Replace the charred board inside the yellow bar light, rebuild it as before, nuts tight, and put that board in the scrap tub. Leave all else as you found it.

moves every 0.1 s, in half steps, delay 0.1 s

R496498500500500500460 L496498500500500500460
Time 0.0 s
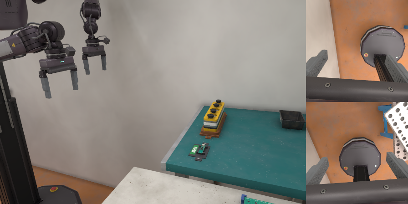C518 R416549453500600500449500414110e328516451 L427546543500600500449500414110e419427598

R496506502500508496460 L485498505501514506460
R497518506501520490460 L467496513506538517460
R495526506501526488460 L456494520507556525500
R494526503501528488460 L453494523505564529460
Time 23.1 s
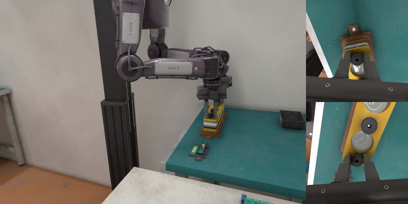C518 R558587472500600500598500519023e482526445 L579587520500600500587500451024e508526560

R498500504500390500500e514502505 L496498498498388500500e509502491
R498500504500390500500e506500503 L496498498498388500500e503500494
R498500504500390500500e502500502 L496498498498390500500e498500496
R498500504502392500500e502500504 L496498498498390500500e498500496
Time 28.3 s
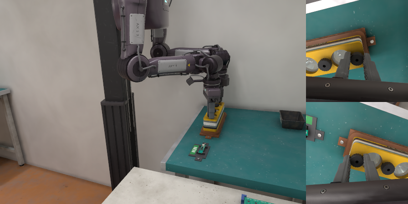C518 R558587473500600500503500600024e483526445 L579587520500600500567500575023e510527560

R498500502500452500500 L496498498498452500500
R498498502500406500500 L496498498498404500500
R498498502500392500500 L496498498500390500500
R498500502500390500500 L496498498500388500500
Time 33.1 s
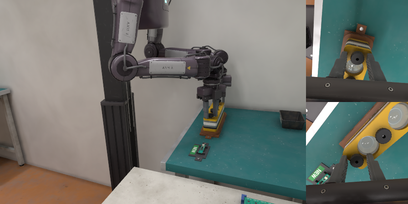C518 R558587473500600500598500521036e474525443 L579587519500600500589500454036e502525565

R498498502500610500500 L498500500500610500500
R500500498500610500500 L498498500500610500500
R498500500500608500500 L498498500500608500500
R498500500498608500500 L498498500500608500500
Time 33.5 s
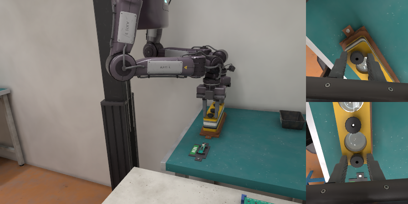C518 R558587473500600501580501441036e473524442 L579587519500600500524500403036e501525565

R500498500498610500500 L498500500500610500500
R500498500500608500500 L498500500500610502500
R498500500500608500500 L500498500500608502500
R498500502500610500500 L500498500500608500500
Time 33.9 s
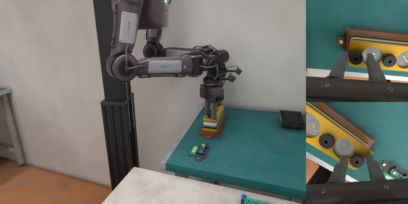C518 R558587473500600500509500400036e475525442 L579587519500600500443500418036e502525564

R498498500500610500500 L498500500500610500500
R498498500500608500500e523504506 L498500502500610500500
R498500500498608500500 L498498502500608500500e522504486
R498500502498610500500 L498498500500608500500
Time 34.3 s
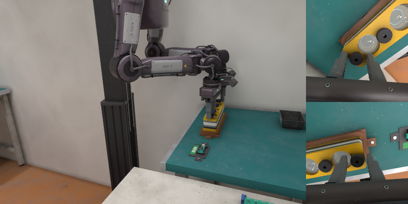C518 R558587473500600500431500428036e479526443 L579587519500600500401500489036e505526562

R498498500500610500500 L498500500500610500500
R498498498500610500500 L498498500500610500500
R498500500500608500500e515502510 L496498500500608502500e515500489
R498500500500608500500e506500505 L498498500500608500500e505500494
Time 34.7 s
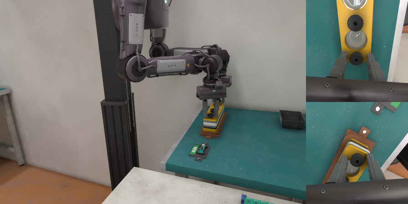C518 R558587473500600500400500505036e483526445 L579587519500600500426500567036e509526560

R498498500500610500500e502500500 L496500500500610500500e502500498
R498498500500610500500e502500498 L498500500500610500500e502500498
R498498500500610500500e502500500 L498500500500610500500e504500498
R498500500500610500500e502500500 L498498500500610500500e504500500
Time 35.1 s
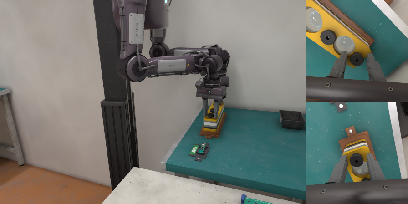C518 R558587473500600500438500578036e483526445 L579587519500600500502500600036e509526560

R498500500500610500500e502500500 L498498500500610500500e502500500
R498498500500602500479e502500500 L498498500500602500479e502500500
R498498500500562500500 L498498500500562500500
R498500500500520500500 L498498500500520500500
